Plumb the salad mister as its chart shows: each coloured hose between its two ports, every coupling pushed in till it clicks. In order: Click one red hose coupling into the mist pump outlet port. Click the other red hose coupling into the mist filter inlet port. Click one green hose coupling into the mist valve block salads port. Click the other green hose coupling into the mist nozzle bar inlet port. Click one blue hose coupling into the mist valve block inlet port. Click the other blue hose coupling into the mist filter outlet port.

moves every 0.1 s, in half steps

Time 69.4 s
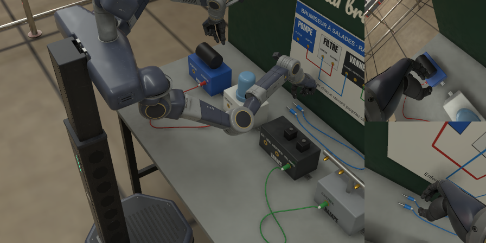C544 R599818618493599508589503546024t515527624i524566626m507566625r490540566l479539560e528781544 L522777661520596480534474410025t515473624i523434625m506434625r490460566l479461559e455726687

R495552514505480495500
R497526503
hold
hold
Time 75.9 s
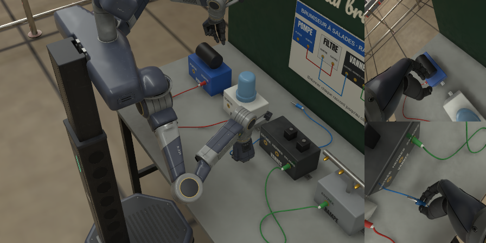C544 R533827554474570566535571439010t516533624i524558626m506559625r490543556l478542551e484792482 L522777661520596480534474410025t515473624i523434625m506434625r490460566l479461559e455726687

R517516510497504503500
R535526516496506507500
R548530521495506512500
R551524525496506509500
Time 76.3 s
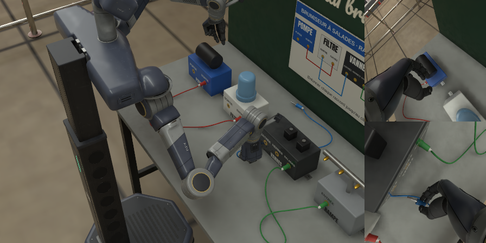C544 R542833558472571565528571435010t516533624i524558626m506559625r490543556l478542551e493793487 L522777661520596480534474410025t515473624i523434625m506434625r490460566l479461559e455726687

R545514524t501514496i499491497m499494498e552488527
R533504519498502500500t501516495m499493497
R524500513t501514496m500494498
R517498510t502512496i498492497m500495497
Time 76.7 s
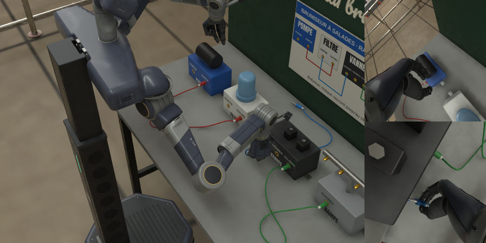C544 R549834562472571564526570434010t515533624i524558626m506558625r490543556l478542551e502790491 L522777661520596480534474410025t515473624i523434625m506434625r490460566l479461559e455726687

R513498509
R508498506i498493497
R503498505m500496498
hold
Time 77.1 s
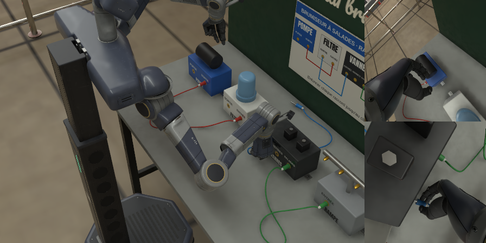C544 R551834563472571564526570434010t516533624i524558626m506558624r490543556l478542551e504790493 L522777661520596480534474410025t515473624i523434625m506434625r490460566l479461559e455726687

R498498500
hold
hold
R499498502t501515495i498491497m500494498
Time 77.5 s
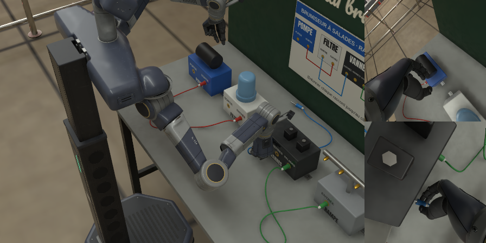C544 R551834563472571564526570434010t516533624i524558626m506558625r490543556l478542551e504790493 L522777661520596480534474410025t515473624i523434625m506434625r490460566l479461559e455726687

R500498502t502525490i497486495m500490495r500500501l500500501
R503498503t503531486i497483493m499486493
R503498503i497482493
R506498507t504533485i496481492m499485493r500500499l500500499
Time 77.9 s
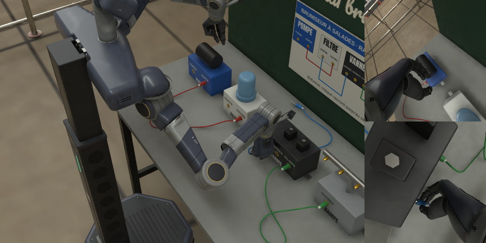C544 R552834563472571564526570433008t515535624i524558626m505558624r490543557l478542552e504790493 L522777661520596480534474410025t515473624i523434625m506434625r490460566l479461559e455726687

R513498511t505536482i495479491m500484492
R515498513t506539478i496477489m500481490
R515498513t507541476i498476488m499480488
R515496513501500498500
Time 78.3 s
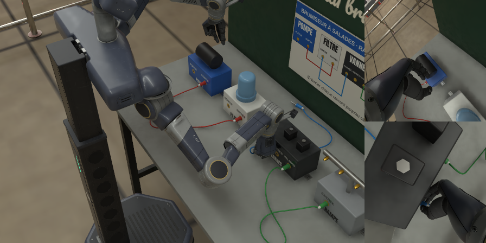C544 R554834565471571564526570433007t512536623i522558626m504558625r490543556l478542551e507789495 L522777661520596480534474410025t515473624i523434625m506434625r490460566l479461559e455726687

R515496513t509540477i498475488
R518496514
R520498516
hold
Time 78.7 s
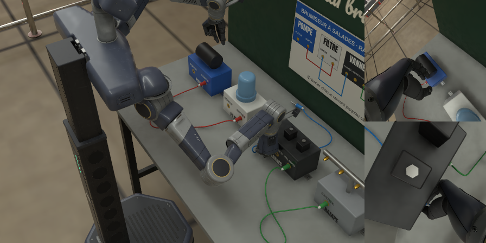C544 R556834566472571564526570434007t513536623i522558626m504558625r490543556l478542551e509789497 L522777661520596480534474410025t515473624i523434625m506434625r490460566l479461559e455726687

R506496507
hold
hold
R501498504t505532485i498481492m501485492
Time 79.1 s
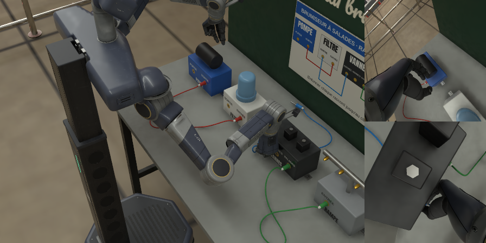C544 R556834566472571564526570434007t513536623i522558626m504558625r490543556l478542551e509789497 L522777661520596480534474410025t515473624i523434625m506434625r490460566l479461559e455726687

R498498500500500500500t502512496i500493498m501495498
R498498500500500500500t500499500i500501500m500501500
Rt499498500i499502500m499502500
Rt500497500i499503500m499503500
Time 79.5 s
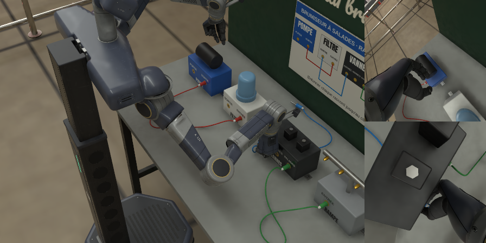C544 R556834566472571564526570434012t513533624i522561626m504561625r490543556l478542551e508789497 L522777661520596480534474410025t515473624i523434625m506434625r490460566l479461559e455726687

R496494499t500497500i499504500m499504500
R491480481t501493500i500507499m501508500r500498504l501498504e496488484
R485464462498498499500t501495500i501505499m502506500r500499504l500499503
R465446447493486496500i501502499m502502500r500498507l501498506
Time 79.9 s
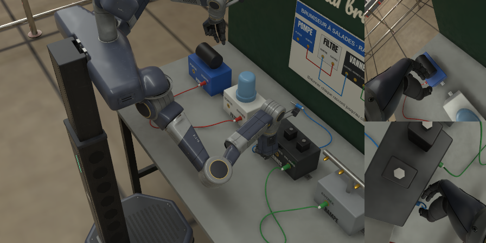C544 R554829561471572563528569433025t514527624i523567625m505568625r490541559l478540554e507787493 L522777661520596480534474410025t515473624i523434625m506434625r490460566l479461559e455726687

R446430445486472491500t501500500i501500500m502499500l500499503e484450450
R444422482480460486500r500500504l500500503e515408457
R457428529480454484500r500500502l500500502e550396494
R499448574479450482500r500500502e580420545
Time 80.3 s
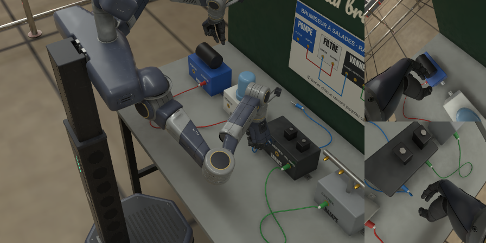C544 R545815557465582545551557436024t514528624i523567625m506567625r490541564l478540557e509771486 L522777661520596480534474410025t515473624i523434625m506434625r490460566l479461559e455726687

R541470601480448478500e595446587
R561482609484446475500r500500502l501500501e585456599
R564488606487446472500e566462597
R566490604490444467500e550470591
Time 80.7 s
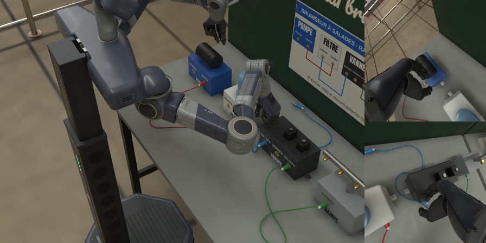C544 R556811579468593519582538457024t515528624i523566625m506566625r490540566l479539559e527760506 L522778661520596480534474410025t515473624i523434625m506434625r490460566l479461559e455726687

R565492600494442465500l500500501e535488580
R566496597498442466500
R570498596502442465500
R572502596504444466500e512504549
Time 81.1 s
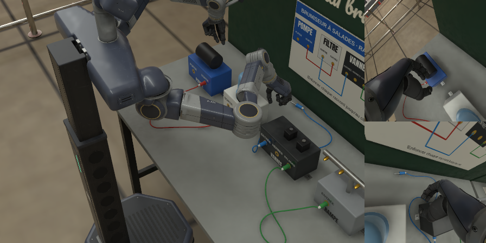C544 R574810604489599506599511503024t515528624i523566625m506566625r490540566l479539560e533758521 L522777661520596480534474410025t515473624i523434625m506434625r490460566l479461559e455726687

R572504594509444467500e509506545
R571506592513446468500e503520538
R570514586514448472500e501528541
R563534575515452476500e497540538
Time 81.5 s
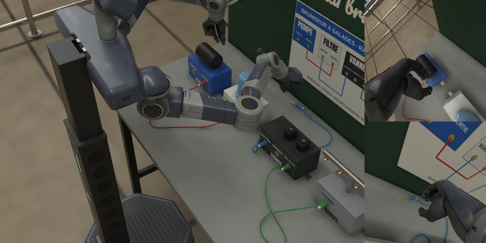C544 R590813624506599513590489542024t515528624i523566625m506566625r490540566l479539560e534761531 L522777661520596480534474410025t515473624i523434625m506434625r490460566l479461559e455726687

R554554561515458478500e494546536
R531558534514470482500
R510552506510480489500
R501530494507490494500
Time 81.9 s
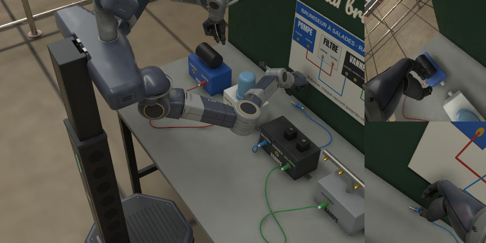C544 R596823632512597522578477558024t515528624i523566625m506566625r490540566l479539560e532769535 L522777661520596480534474410025t515473624i523434625m506434625r490460566l479461559e455726687

hold
hold
hold
hold
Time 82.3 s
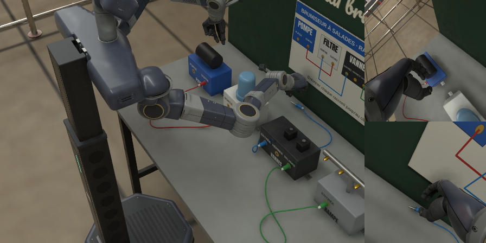C544 R596825631513596524577475559024t515528624i523566625m506566625r490540566l479539560e532771534 L522777661520596480534474410025t515473624i523434625m506434625r490460566l479461559e455726687

hold
R501518504
R502538510t501510498i500494499m500495499r500500498l500500499
R503556514t500502500i500497500m500497500r499500500l500499500
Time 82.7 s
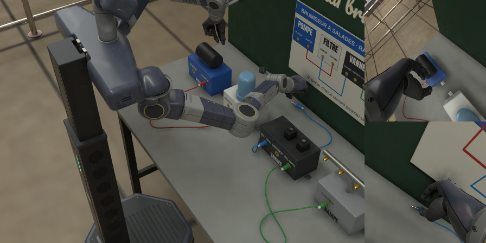C544 R597830633513596524577475559017t515532623i523564625m506564625r490541566l479539559e531773537 L522777661520596480534474410025t515473624i523434625m506434625r490460566l479461559e455726687

R508566515t501509498i500495499m500495499r500500499l500500499
R505560513500500500500t503522492i499489496m499489495r500500497l500500498e492520545
R503546512t500501500i500499500m500499500r500499500l501500500
R501530506t501508498i499495499m500495499r500500499l501500499
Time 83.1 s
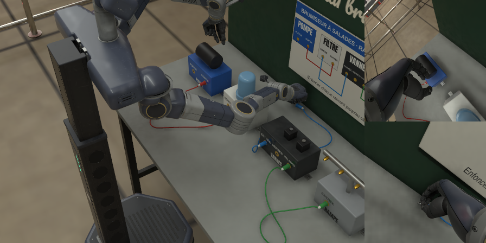C544 R599843636512596524577476559001t516542621i523558624m506558623r490540565l479539558e529778545 L522777661520596480534474410025t515473624i523434625m506434625r490460566l479461559e455726687

R499518502t498486505i501506502m501506503r500500502l500500502
R498506500m500505502l500500501
Rt499488504m500507503
Rt499491502i500502501m500506502
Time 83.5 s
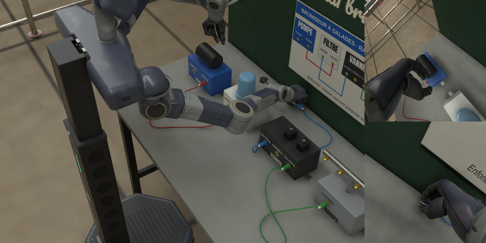C544 R599844636513596524577475559008t515537623i524562625m506560625r490540566l479539560e529779547 L522777661520596480534474410025t515473624i523434625m506434625r490460566l479461559e455726687

Rt499490502m500506502
Rt499489502m500506501
Rt499497502i500496500m500498501
R498506499t500499502i500495500m500496500
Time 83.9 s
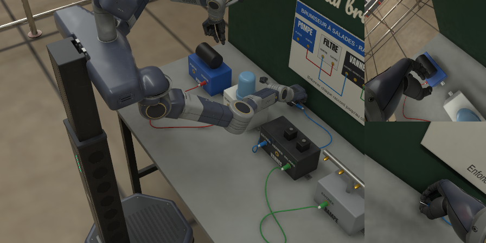C544 R599844636513596524577475559010t515536624i524561626m506560626r490540566l479539560e529779547 L522777661520596480534474410025t515473624i523434625m506434625r490460566l479461559e455726687

R498508499t500500501i500494500m500495500
Rt499503501i500494500m500494500
Rt499504500i500494500m500494500
Rt499498500i500494499m500500499
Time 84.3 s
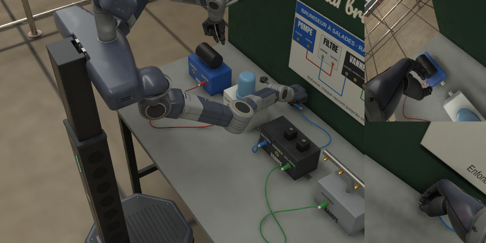C544 R599844636513596524577475559001t516539625i524555626m506555627r490540566l479539560e529779547 L522777661520596480534474410025t515473624i523434625m506434625r490460566l479461559e455726687

R498510499t500502499i500498499m500497498
Rt500505498i499499499m500496497r500500498l500500498
Rr500500497
Rl501500497
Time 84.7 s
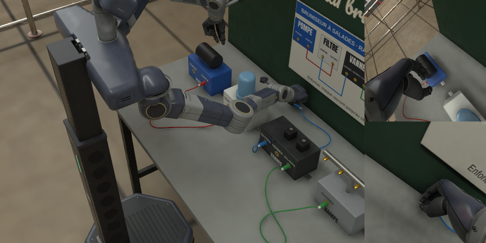C544 R599844636513596524577475559000t516540623i523553625m507554625r490540564l479539558e529779547 L522777661520596480534474410025t515473624i523434625m506434625r490460566l479461559e455726687

Ri500498499r500500497
Rl501501498
Rt499504499r500501498l500501498
R496508499499500502500
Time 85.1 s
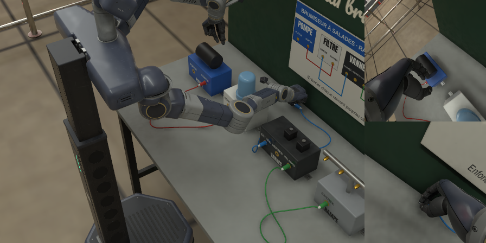C544 R599844636513596524577475559000t516540623i524553625m507554625r490540561l479540555e529779547 L522777661520596480534474410025t515473624i523434625m506434625r490460566l479461559e455726687

R491506498497502505500
R485504495494506508500
R476504493491512513500
R467504491486518518500
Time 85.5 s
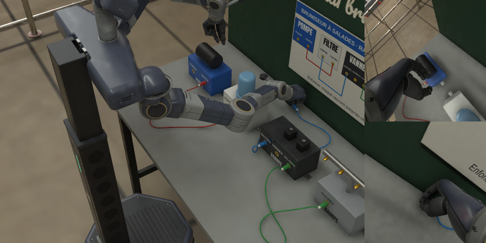C544 R596844635507598519582484555000t516541623i524553625m507554625r490541561l479540555e529777547 L522777661520596480534474410025t515473624i523434625m506434625r490460566l479461559e455726687

R465504490485520522500m499496499r499501499
R467504489487518522500
R475504491492512516500
R482506494494506510500t500502499
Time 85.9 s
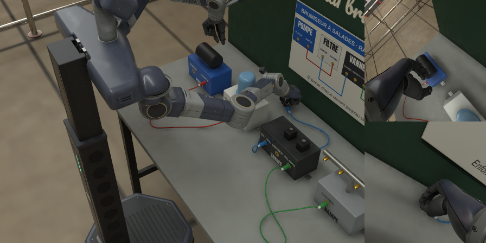C544 R591844634496599511589498546000t516542623i524553625m506553624r490542560l479540555e530775549 L522777661520596480534474410025t515473624i523434625m506434625r490460566l479461559e455726687

R488506495497504505500m500498500
hold
hold
R493502497m500499500
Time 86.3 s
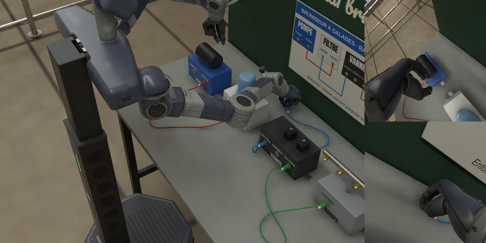C544 R590844634495599511589499545000t516542623i524553625m506553625r490542560l479540555e530775550 L522777661520596480534474410025t515473624i523434625m506434625r490460566l479461559e455726687

R493498497t500501500i500499500
R495486495t500499500i500501500m500501500
R498470490498502500500t500497500i500503500m500502500
R499452480500516500500t500494500i500507500m500507500r500500501l500500501e512470483
